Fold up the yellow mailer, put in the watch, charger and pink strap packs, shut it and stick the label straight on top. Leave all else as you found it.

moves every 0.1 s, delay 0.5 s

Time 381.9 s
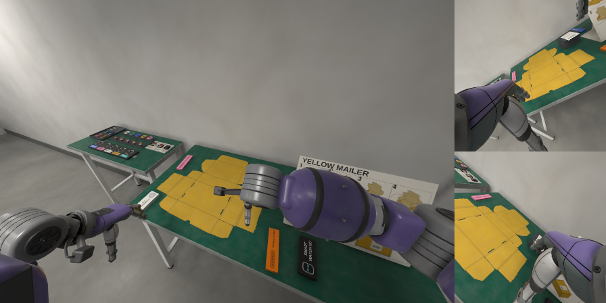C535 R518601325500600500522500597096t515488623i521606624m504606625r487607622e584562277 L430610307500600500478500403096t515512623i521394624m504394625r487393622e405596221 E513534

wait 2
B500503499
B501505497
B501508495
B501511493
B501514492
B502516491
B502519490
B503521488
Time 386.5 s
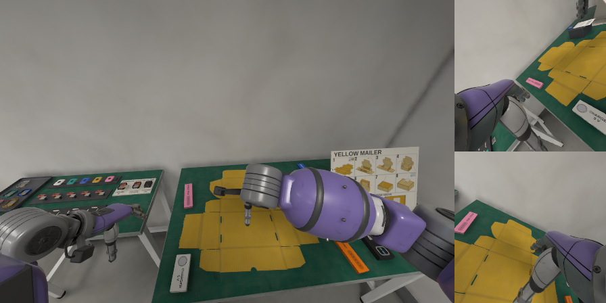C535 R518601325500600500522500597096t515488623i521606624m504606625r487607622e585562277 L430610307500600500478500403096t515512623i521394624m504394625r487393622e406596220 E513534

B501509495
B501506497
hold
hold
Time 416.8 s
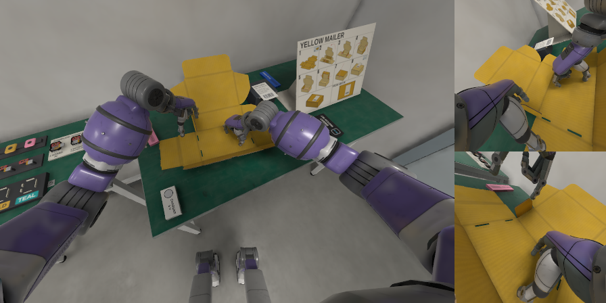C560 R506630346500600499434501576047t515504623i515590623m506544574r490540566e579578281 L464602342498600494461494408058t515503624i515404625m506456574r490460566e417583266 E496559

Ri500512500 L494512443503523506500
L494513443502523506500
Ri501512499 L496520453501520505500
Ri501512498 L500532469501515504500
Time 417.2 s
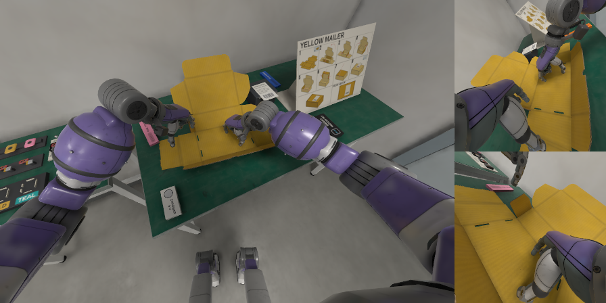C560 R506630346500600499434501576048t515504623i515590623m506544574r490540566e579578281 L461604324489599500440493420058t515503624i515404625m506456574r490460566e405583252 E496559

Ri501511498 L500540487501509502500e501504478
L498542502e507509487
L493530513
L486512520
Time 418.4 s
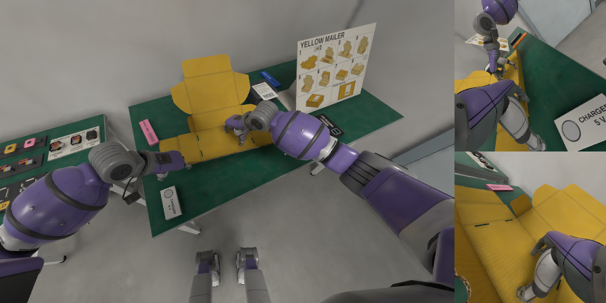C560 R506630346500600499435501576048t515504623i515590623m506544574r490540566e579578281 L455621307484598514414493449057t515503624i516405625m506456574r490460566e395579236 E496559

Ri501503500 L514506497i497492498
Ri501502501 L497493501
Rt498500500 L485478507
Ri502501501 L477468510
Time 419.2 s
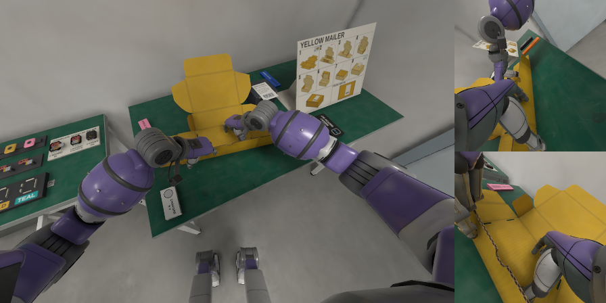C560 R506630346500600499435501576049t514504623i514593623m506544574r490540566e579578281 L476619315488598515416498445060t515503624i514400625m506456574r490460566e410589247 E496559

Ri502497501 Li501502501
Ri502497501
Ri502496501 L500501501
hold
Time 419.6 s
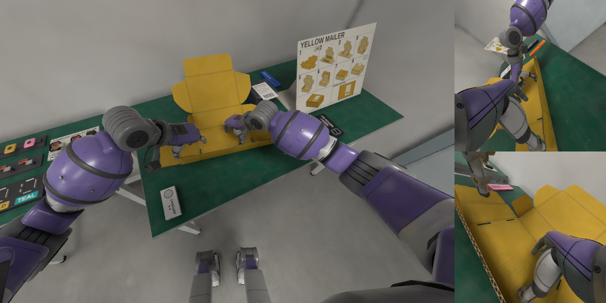C560 R506630346500600499435501576049t513504623i515593623m506544574r490540566e579578281 L468603317488598516416499445059t515503624i513401625m506456574r490460566e403582250 E496559

Rt499501499i502495501 L499501499
R502513496498500498500t498501499i502494501 L493504491496502501500
R502513496499500499500 L487507482491504501500
Rt499500500i502494501 L481510473487506501500
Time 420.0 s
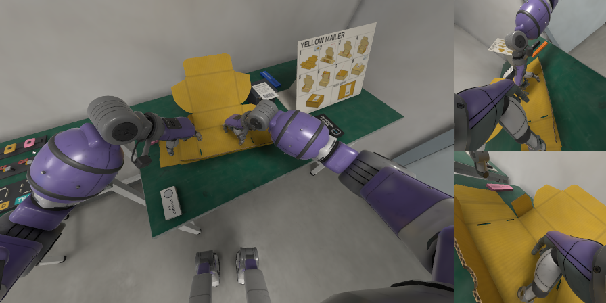C560 R506630347500600499435501576048t513505623i515592623m506544574r490540566e579578281 L467602317488598515417499445058t515503625i515403626m506456574r490460566e403582251 E496559

Ri502493501 L480512470486507501500
Ri502493501 L482511472487506502500
Rt499500500i501493501 L488511480491505502500
Rt499501500 L497520488495503501500e501504489
L503531495
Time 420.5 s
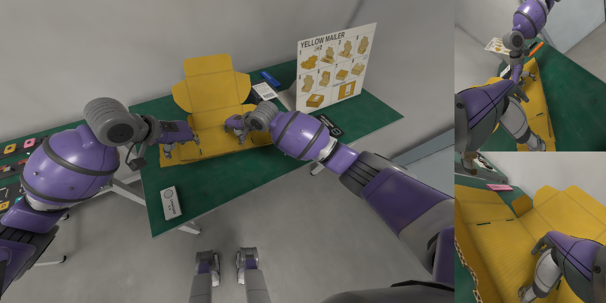C560 R506630347500600500435500576047t512505622i515592623m506544574r490540566e579579280 L463603312488599508415494448058t515503625i515403626m506456574r490460566e399579247 E496559

Rt499502500 L502537501
L495535505
Rt500502500i500496501 L487523511
L483510517
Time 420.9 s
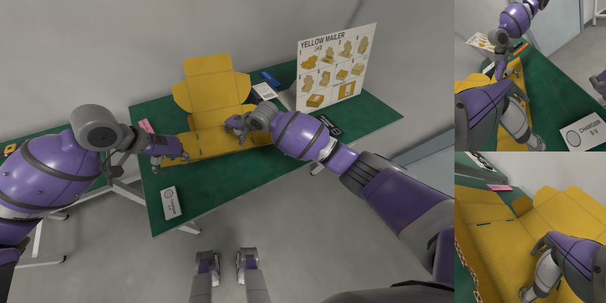C560 R506630347499600500435499576046t512505622i516588624m506544574r490540566e579579280 L457610300486599494411484457058t515503625i515403626m506456574r490460566e395577242 E496559

Rt500503500 L484497524500498498500
L490490531501497497500
L503487538503495495500
L516488541503494494500
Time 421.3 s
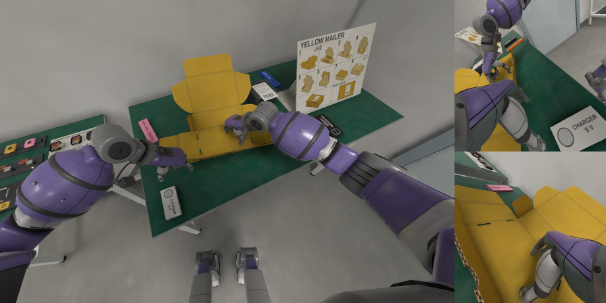C560 R506630347499600500435499576045t511506622i516588624m506544574r490540566e579579280 L456622301486599493411484458058t515503625i515403626m506456574r490460566e397580238 E496559

Rt500502500 L531491536502494496500i500500499
L542495526501495499500
L547503510501497500500
Rt500502500i500496500 L543509496i500497499
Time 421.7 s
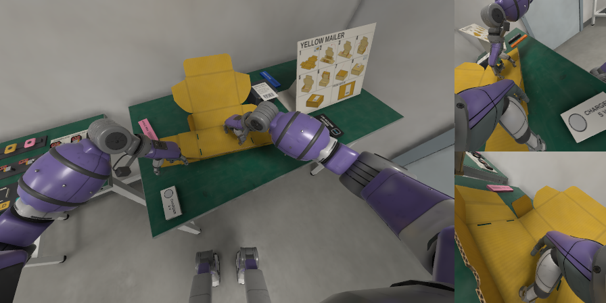C560 R506630346499600500435499576045t511506622i515589624m506544574r490540566e580579281 L451621311489599494412487455058t515503625i515404626m506456574r490460566e398580245 E496559

L534511490
L520507492i501497499
L503498499
Rt500501500 L489487506i501498500
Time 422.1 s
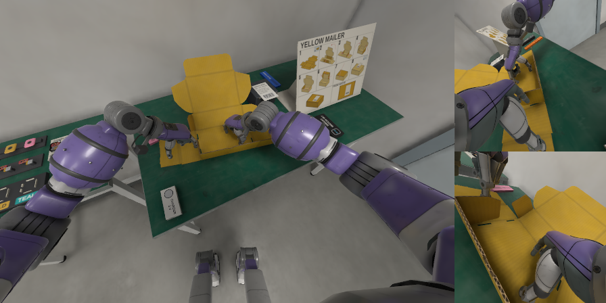C560 R506630346499600500435499576045t511506623i515589624m506544574r490540566e579579280 L465617324494600495415492448057t515503625i515406626m506456574r490460566e409584256 E496559

L479475512
L474466513i500500501
L476463509i500501501
Rt500500501 L481465505i499502501
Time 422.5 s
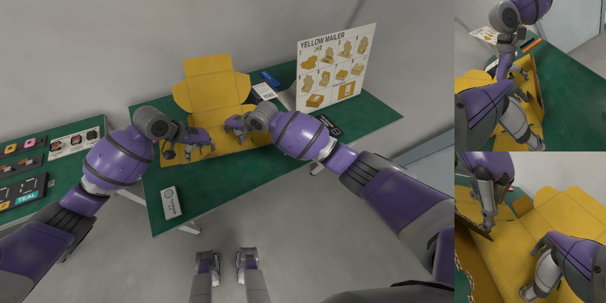C560 R506630346500600500435500576045t511507623i515589623m506544574r490540566e579578281 L476620320494600496415493448058t515503625i515403624m506456574r490460566e413587256 E496559

L490479502
Li500501500
hold
Rt501500500
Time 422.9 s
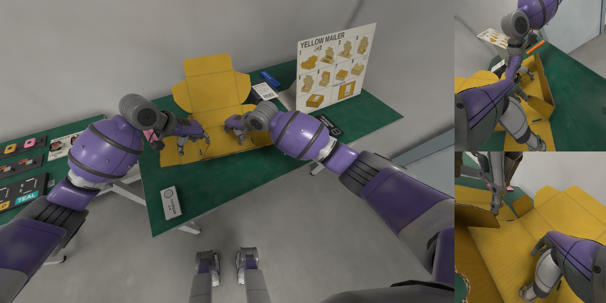C560 R506630346500600500435500576045t511506623i515589623m506544574r490540566e579578281 L468609324494600496415493448059t515503625i515402625m506456574r490460566e408581259 E496559

Rt500499500i500498501
hold
Ri501498501
L501501501
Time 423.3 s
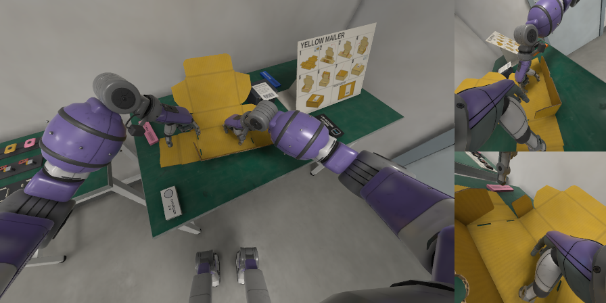C560 R506630346500600499435500576045t511506623i515588623m506544574r490540566e579578281 L464602325494600496415493448057t515503625i515404626m506456574r490460566e406579260 E496559

Rt500499500
Ri501499500
Ri500499500
hold
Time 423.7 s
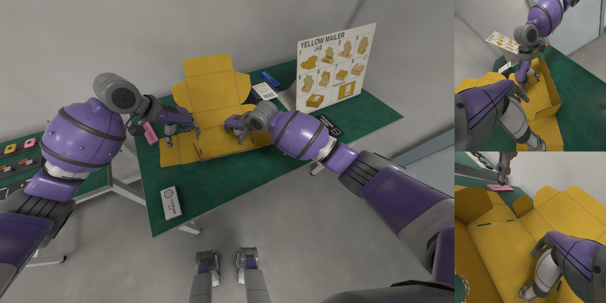C560 R506630347500600500435500576045t511506623i515588624m506544574r490540566e579578281 L464602325494600496415493448058t515503625i515404626m506456574r490460566e406579261 E496559

R502507496t500498500i500499500 L494504498502499497500t500494500i500506500
R501498496498501499500e503497502 L485508492505497493500t501492497i500511492
R487495492498503499500 L472514483508494488500t500489490i500511490
R465496487498505498500t501500500 L463518476511492484500t500491490i500506494e474503425
R452500482498506498500t502500500i500501500 L459521473513491483500t500493500i500504501m500500499r500500499e479499416
R454503483499506499500 L459521473514491483500t500501500i500501496m500501500r500501500e488495420
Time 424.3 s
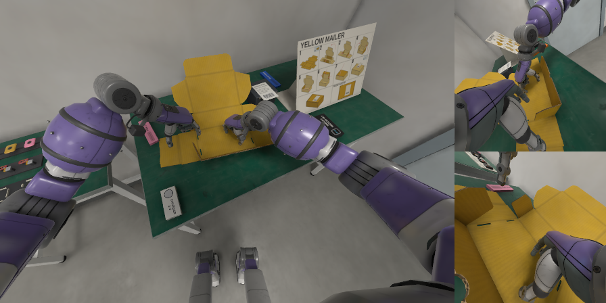C560 R506630346500600499435501576045t511506623i515589623m506544574r490540566e579578281 L464602324495600497415494447056t515501625i515405626m506456574r490460566e406579259 E496559

R471504482500504499500 L465519478512492486500t500499497i500500498m500501500
R489503480t501500500 L472515483509493489500t500493494i500505499m500500499r500500499
R502503479 L483510490505496493500t500486495i501511500m500500497r500500497
R506503479t499500500 L493506495t500501500i500500499m500499500r500499500
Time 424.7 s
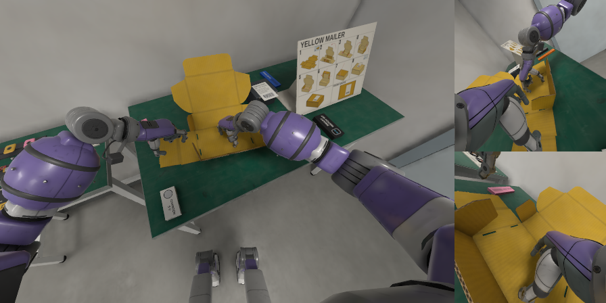C560 R493629340502600496440504580046t513504623i515588624m506544574r490540566e572581282 L450610315518597515424523439036t515488618i515418619m506456574r490460565e396581232 E496559

R505503481499500500500 Lt500500501i500502498m500500499r500499500
R504502486t500496500 L500501500500500500500t501496500i501506497m500500497r500499498
R502501495 Lt500504497i500496497m500500501r500500501
R499498505t502495499 Lt500501499i500497500m500500502r500501501
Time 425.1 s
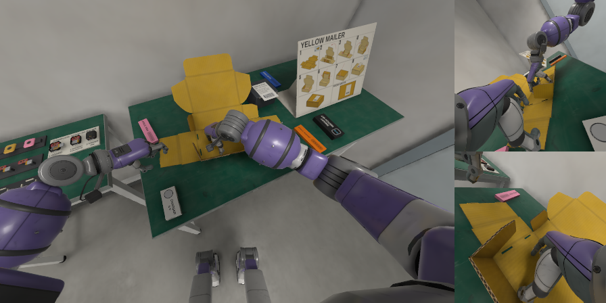C560 R488630334502600497442504582044t513507623i515589624m506544574r490540566e567584280 L440614309529592527433540437027t515482613i515423617m506457573r490460564e396579211 E496559

R496495513t502495499 Lt499508498i499491499m500500503r500501503
R495493516t503498500
R497494512t502500500 Lm500500501
Rt501501500
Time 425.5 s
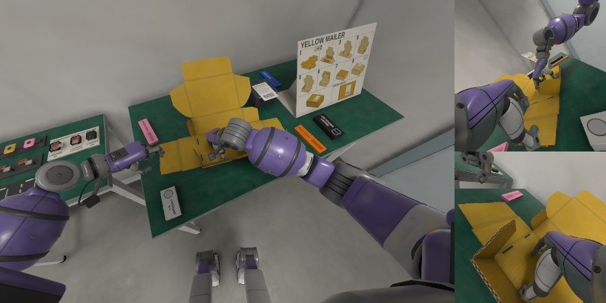C560 R489630328502600496442504582044t512507623i515588624m506544574r490540566e570585277 L440615309530591528433541437024t516480613i516427613m506457571r490459563e397580210 E496559

Rt500501500
R500501500
hold
hold
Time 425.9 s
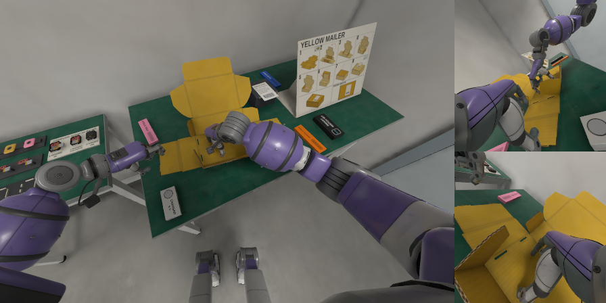C560 R487628333502600496442505582048t515503623i515588624m506544574r490540566e567584281 L440615309530591528433541437035t515488611i515418612m506457574r490460566e397580210 E496559

L500500499
hold
L500499499
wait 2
L500504500
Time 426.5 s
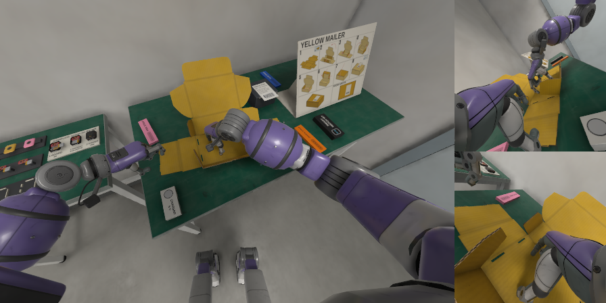C560 R487627334502600496442505582047t515504623i515588624m506544574r490540566e567584281 L440615309530591528433541437036t515488611i515418612m506457574r490460566e397580210 E496559

R506500503 L500518499503498497500
R515500507 L500533499506497494500
R529499512500499500500 L500535498507498493500
R539498518500498500500e529487501 L500528499506499494500
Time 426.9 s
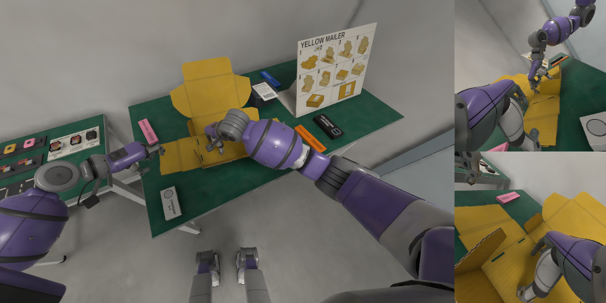C560 R487627334502600496442505582047t515504623i515588624m506544574r490540566e567584281 L440614309530591528433541437036t515488611i515418612m506457574r490460566e397580210 E496559

R542495528e526482506 L499517500
R535492537499499500500 L500507501501500499500
R518488545498499499500
R504488547
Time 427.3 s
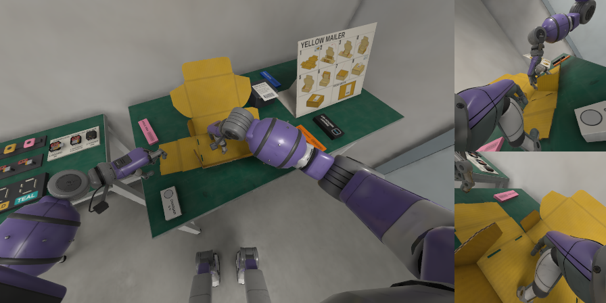C560 R493627336502600496442505581047t515504623i515588624m506544574r490540566e571582280 L440625309535587534438549439036t515488611i515418612m506457574r490460566e404586207 E496559

R496493540 L499500500
R495502529
R496508518
R497510513 L501500500
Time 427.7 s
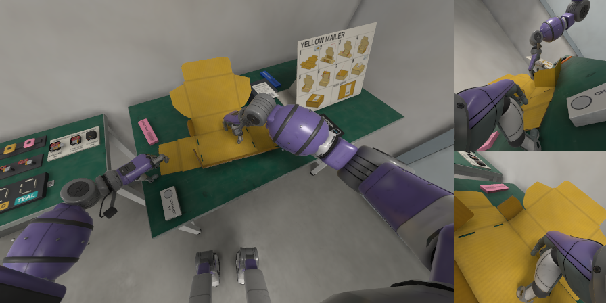C560 R507624350503600495440506580047t515504623i515588624m506544574r490540566e577575285 L440629309538585537440553440036t515488611i515418612m506457574r490460566e408588207 E496559

R498507507 L505500505
R499502501 L510500510
R502494493 L513500513
R505489485 L514500513
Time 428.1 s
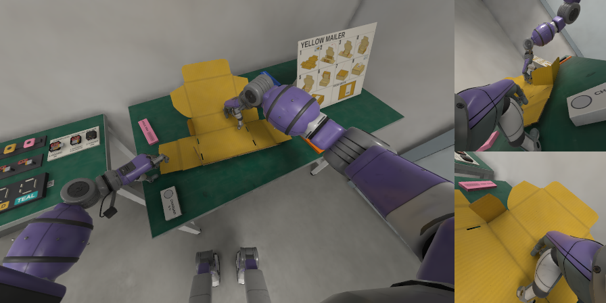C560 R505624364504600494440507580047t515504623i515588624m506544574r490540566e568572292 L440629309538585537440553440036t515488611i515418612m506457574r490460566e408588207 E496559

R508490473 L510499509
R511496463
R513505457501500501500
R513511458
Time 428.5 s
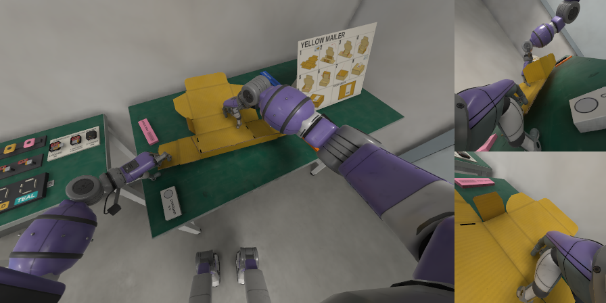C560 R505625364504600494440507580047t515504623i515588624m506544574r490540566e567572292 L443629312538585537440553440036t515488611i515418612m506457574r490460566e408589210 E496559

R509519473t499500500e518507482
R504525488t500500501 Lt501497496i501503496
R500523498t500500501 L500500501497500503500t500498500i500502500
R499517500t501500500 L501499502492501508500t500494500i500506500m500500498r500499498
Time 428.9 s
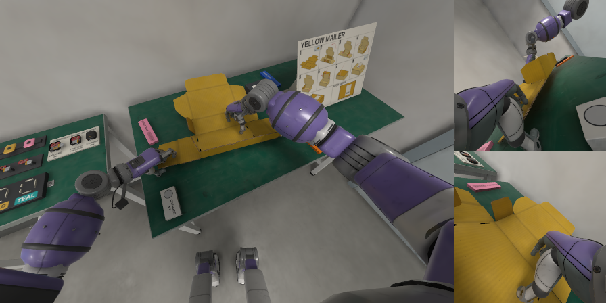C560 R509623351503600496440505580047t515504623i515589624m506544574r490540566e579575284 L446629314538585537440553440036t515488611i515418612m506457574r490460566e409590212 E496559

R501515499t500500499i500503500 L504497503485502515500t500490500i501509500m500500497r500500497
Ri500504501 L507492505481503520500t501487498i502513497m500500497
Ri501505501 L512478509483503518500i501509498m500500497r500500497e485489540
Ri501506501 L518463512487504514500t500504496i499494497m500500503r500500502e495495544
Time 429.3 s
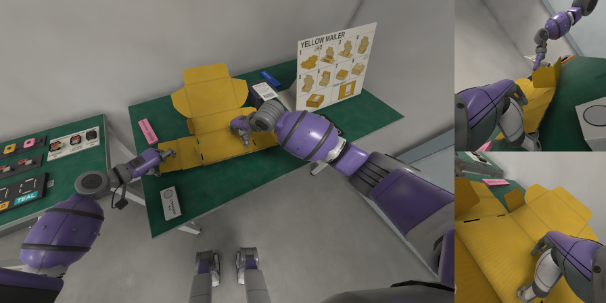C560 R511630344502600497440504580046t515504623i515587623m506544574r490540566e583578279 L446629314537586536439551439033t516486609i516420610m506457574r490460566e408590212 E496559

Ri501507501 L527457514491504510500t500507496r500500503
Ri501508502 L533459515493505507500t499508497m500500503
Ri501509502 L539464515496505504500t500505498
L542471515499505501500
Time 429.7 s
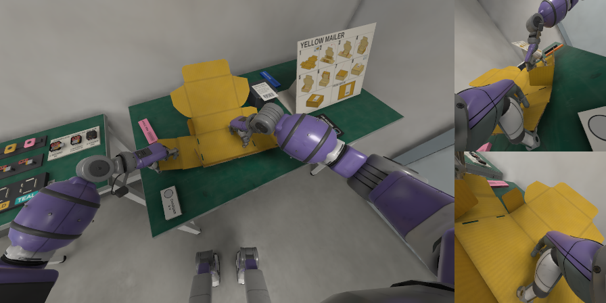C560 R511630345500600499440501580045t515504622i515585623m506544574r490540566e583578278 L449623316514598512427518434017t516477609i517433609m506456571r490460563e399584225 E496559

Ri501511500 L546479516500503499500
Ri501511500 L548487517501502498500
Ri501512500 L549495517501501498500
Ri501512500 L547501516501500498500t500501498
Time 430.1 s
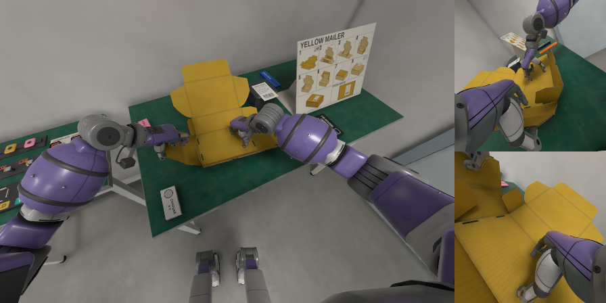C560 R511630345500600499440500580045t515504622i515585624m506544574r490540566e583578278 L462608321505600504422506438029t516484607i516423607m506457574r490460566e402584244 E496559

Ri501513500 L539504513501500498500
L526504509
Ri501514499 L505502503
L484498497500500500500t501501498
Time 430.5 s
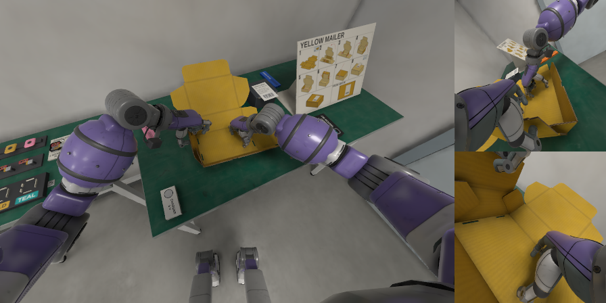C560 R511630345500600500440500580045t515504622i515586624m506544574r490540566e583578278 L479603326506600505420508440030t516484607i516423607m506457574r490460566e414587258 E496559

Ri500515499 L467496493t501501498
L458496490499500501500e473495482
Ri500515499 L454502488498499502500
Ri500516499 L454505488
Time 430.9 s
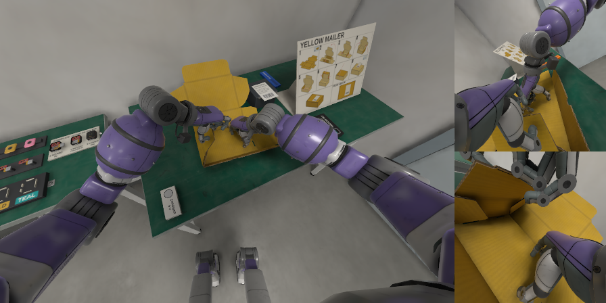C560 R511630345500600500440500580045t515504622i515586624m506544574r490540566e583578278 L490604329508600506420510440029t516484607i516423607m506457574r490460566e422588263 E496559

L454504489498498501500
Ri501517498 L456499490498498501500t499501500
R500514500 L464490491
Ri501517498 L474485494
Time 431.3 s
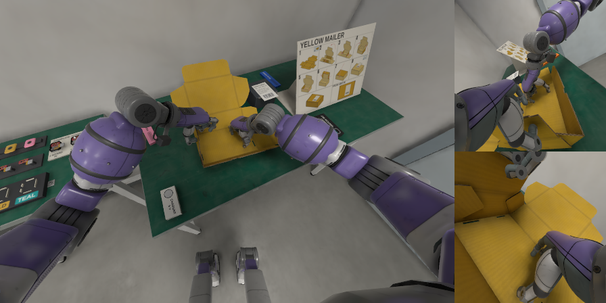C560 R511630344500600500440500580046t515504622i515587624m506544574r490540566e584578278 L473602324506600505421508440028t517483606i516423607m506457574r490460566e412586256 E496559

Ri501517498 L485488498
Ri501518498 L494496501
hold
Rt499500501
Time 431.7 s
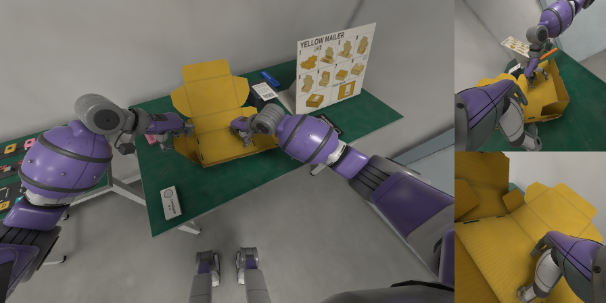C560 R511630344500600500440500580046t515504622i515587623m506544574r490540566e584578278 L457600319505600504422506438029t516483607i516423607m506457574r490460566e400581246 E496559

Ri501512499
Ri500503500
Rt499502500i500498501 L500501502
Rt500502499i500495501 L500501503
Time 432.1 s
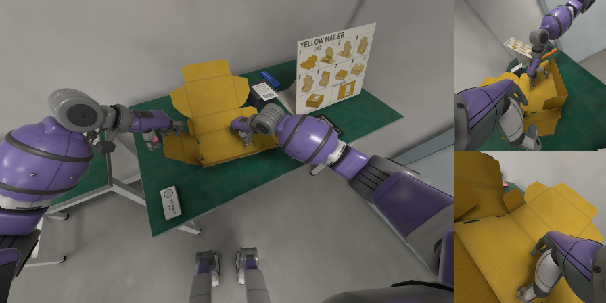C560 R511630344500600499440501580051t515504622i515596623m506544574r490540566e583578278 L454598319505600503422506438029t516483607i516423607m506457574r490460566e397579245 E496559

Rt501502500i500492502
Rt501503499i500490502 L500501502
Rt499504499i500487502
Rt502505499i501485502
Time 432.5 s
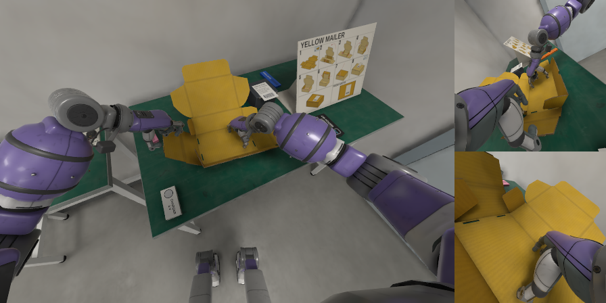C560 R511630344501600497440503580055t514503623i515603622m506544574r490540566e583578279 L454598319505600503422506438029t516483607i516423607m506457574r490460566e398579245 E496559

R503507498t498505499i501483502 L506498506500503501500t499506506i499494507
R504497497t500504500i501481502 L516494515500508501500t499510513i499489515
R505482495t499495503i501486505 L527489526500515500500t500513516i500485516
R505466493498499499500t501492503i501494504 L537486534500520500500t499512511i500491510
R506456487498497499500t501492501i500507501 L543491536500521500500t501508505i500493503
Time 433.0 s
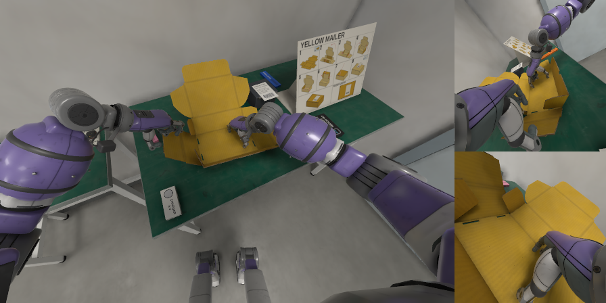C560 R511630344501600498440502580054t514504622i515601622m506544574r490540566e583578279 L454598319505600503422506438029t516483607i516423607m506457574r490460566e398579245 E496559

R511460479497494497500t501496500i499509499 L545506532500517500500t502505502i500497501
R513467476496493497500 L544524525500511500500t500503500
R512475479497494498500 L540539517t499502500
R508485486498496498500 L530551510
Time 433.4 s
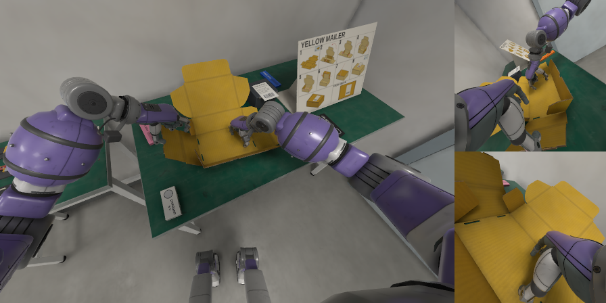C560 R512623342502600496440504580048t514502624i516587627m506544574r490540566e585576279 L464594328505600502411505454051t515497623i515407625m506457574r490460566e406578261 E496559

L519559506
L508559503
R500501500499500500500 L502554500
L496540497
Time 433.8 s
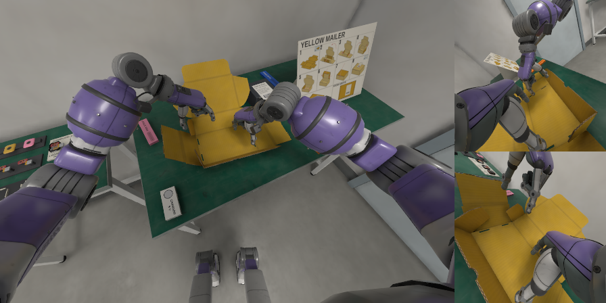C560 R516610334505600493434509575057t515498624i515595626m506544574r490540566e592570279 L480600338505600500405505470057t516502624i515404625m506457574r490460566e421578274 E496559

L489522494
L481508490
L476503484
L472504479
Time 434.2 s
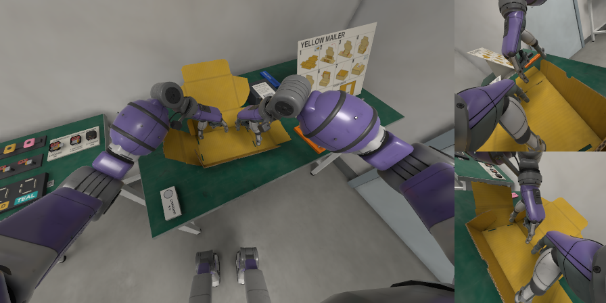C560 R518607332507599493433510573057t515498624i515596626m506544574r490540566e594568279 L487622341505600501405505470058t515503624i515404626m506457574r490460566e427584271 E496559

L472504477
L472504476t503506499
L472504476t504508499
L476504480t504509499
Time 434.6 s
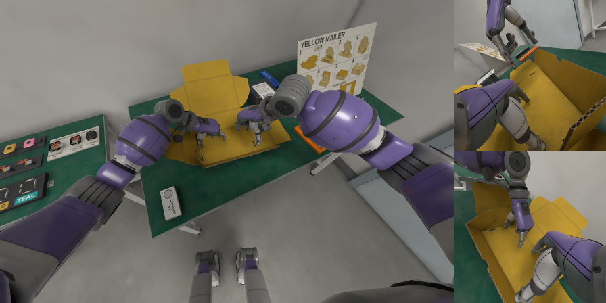C560 R518607332507599492433510573057t515498624i515596626m506544574r490540566e593568279 L483629338505600502405505470054t514500625i515404626m506457574r490460566e423586266 E496559

L483504486t505510499
L492502492t505511499
L501499497
L507496501t504508499
